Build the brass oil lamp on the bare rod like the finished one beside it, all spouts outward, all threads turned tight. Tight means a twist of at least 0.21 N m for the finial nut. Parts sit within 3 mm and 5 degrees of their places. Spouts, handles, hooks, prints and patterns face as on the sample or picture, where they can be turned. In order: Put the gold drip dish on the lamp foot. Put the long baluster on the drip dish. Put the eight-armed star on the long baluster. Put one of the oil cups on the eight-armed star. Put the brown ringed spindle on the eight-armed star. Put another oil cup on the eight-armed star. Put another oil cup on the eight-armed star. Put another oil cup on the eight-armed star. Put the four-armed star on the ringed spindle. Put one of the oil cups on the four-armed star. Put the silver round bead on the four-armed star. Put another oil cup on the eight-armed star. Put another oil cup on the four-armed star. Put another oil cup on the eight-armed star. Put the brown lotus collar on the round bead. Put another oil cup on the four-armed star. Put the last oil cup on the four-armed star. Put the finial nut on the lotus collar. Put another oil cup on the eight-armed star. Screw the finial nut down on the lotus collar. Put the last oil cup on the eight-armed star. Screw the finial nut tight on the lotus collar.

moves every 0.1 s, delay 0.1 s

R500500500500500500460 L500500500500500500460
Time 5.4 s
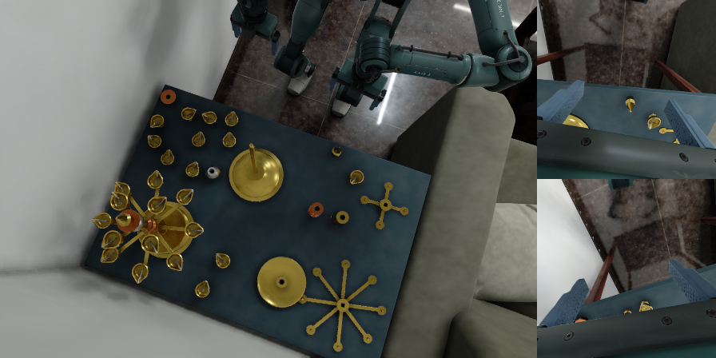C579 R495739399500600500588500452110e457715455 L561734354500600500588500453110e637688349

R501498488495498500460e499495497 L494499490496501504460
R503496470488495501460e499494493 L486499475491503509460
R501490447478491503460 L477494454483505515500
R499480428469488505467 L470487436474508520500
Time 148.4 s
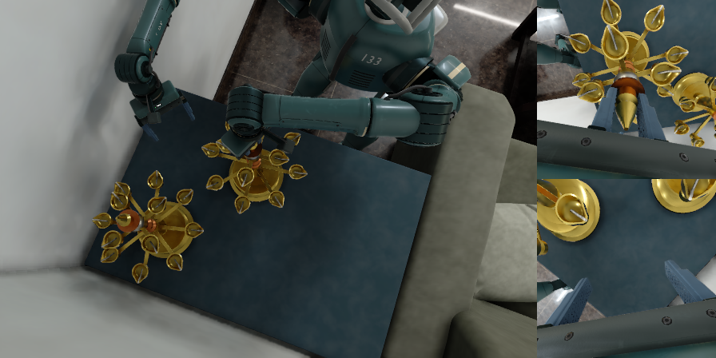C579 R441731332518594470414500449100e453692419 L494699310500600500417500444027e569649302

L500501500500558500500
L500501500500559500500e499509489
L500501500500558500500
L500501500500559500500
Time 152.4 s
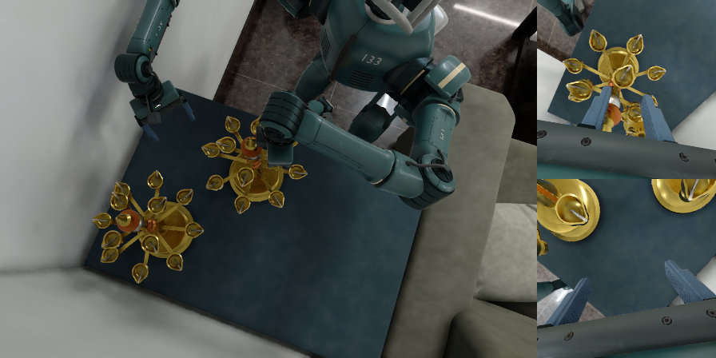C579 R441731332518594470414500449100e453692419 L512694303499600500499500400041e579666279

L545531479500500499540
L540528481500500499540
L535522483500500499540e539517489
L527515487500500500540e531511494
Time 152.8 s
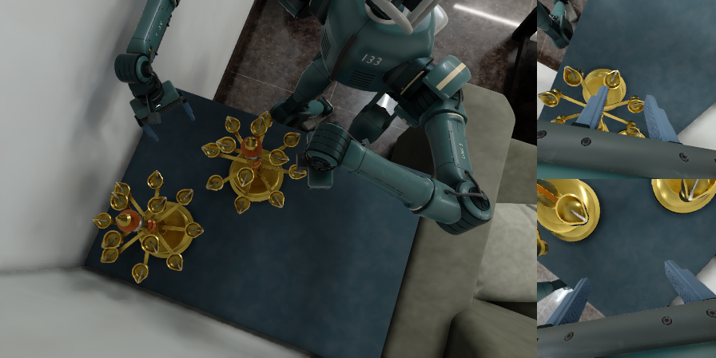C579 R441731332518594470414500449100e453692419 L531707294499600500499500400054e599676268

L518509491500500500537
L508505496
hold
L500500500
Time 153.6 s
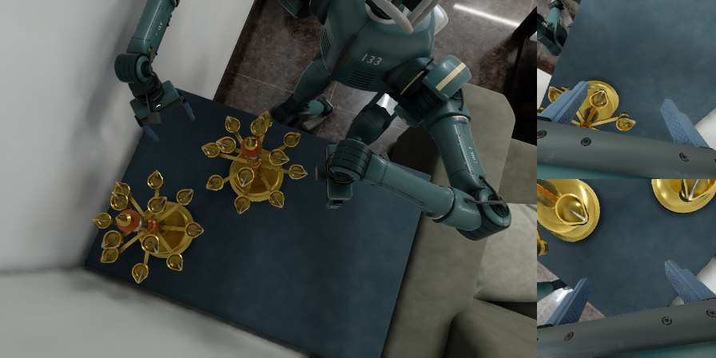C579 R441731332518594470414500449100e453692419 L540712290499600500499500400100e608680266

hold
hold
hold
hold
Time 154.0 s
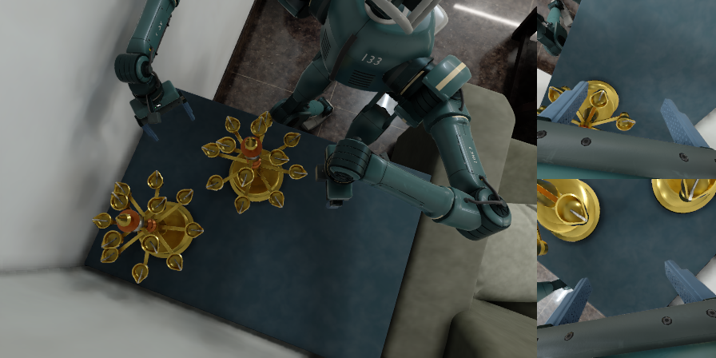C579 R441731332518594470414500449100e453692419 L540712290499600500499500400100e608680266

done
